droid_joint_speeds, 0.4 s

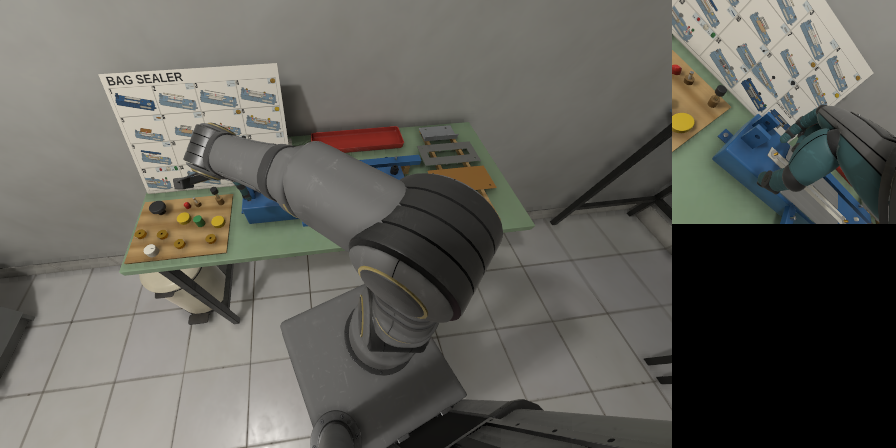R joints 27 -7 54 115 -29 47 62, 436 141 931, -1 -1 -100, 95 -31 0, 29, tips 13 9 104, 13 66 105, 5 36 63. Torso joints 415. Base. Head -25 57. Camera 2 130 1373, 49 -23 -84, -42 -91 0

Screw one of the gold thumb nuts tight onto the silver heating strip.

[-0.66, 0.94, 0.15, -0.24, -1.13, 0.45, 1.06, 0.65, 0.001, 0.006, 0.000, 0.000, 0.000, 0.000, 0.000, 0.000, 0.000, 0.000, 0.000, 0.000, 0.000, 0.00, 0.00]
